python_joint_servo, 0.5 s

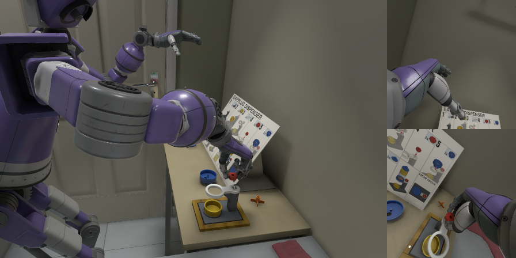R joints 116 79 -108 116 -131 56 -113, 489 -357 137, 0 0 -100, 97 -25 0, 22, tips 15 28 124, 24 65 125, 6 65 125, -10 42 56. L joints 65 37 -6 116 64 -55 47, 563 139 452, 37 -83 -41, -85 -11 -52, 96, tips 15 12 123, 21 -106 124, 4 -106 125, -13 -107 122. Torso joints 448. Base. Camera 102 -815 532, 43 81 -40, 89 -45 6
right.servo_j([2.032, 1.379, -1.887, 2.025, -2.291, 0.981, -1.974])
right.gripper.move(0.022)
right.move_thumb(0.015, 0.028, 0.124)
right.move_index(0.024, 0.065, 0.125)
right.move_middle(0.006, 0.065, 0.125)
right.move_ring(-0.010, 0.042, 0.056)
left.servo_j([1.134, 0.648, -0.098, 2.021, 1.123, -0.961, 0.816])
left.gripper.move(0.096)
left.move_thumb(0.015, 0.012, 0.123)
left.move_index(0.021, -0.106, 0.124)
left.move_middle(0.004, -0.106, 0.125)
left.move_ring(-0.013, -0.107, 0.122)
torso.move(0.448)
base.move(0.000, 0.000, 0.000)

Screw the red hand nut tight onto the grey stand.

right.servo_j([2.015, 1.373, -1.889, 1.974, -2.287, 0.944, -1.996])
right.gripper.move(0.007)
right.move_thumb(0.015, 0.040, 0.121)
right.move_index(0.023, 0.059, 0.123)
right.move_middle(0.006, 0.059, 0.123)
right.move_ring(-0.010, 0.043, 0.055)
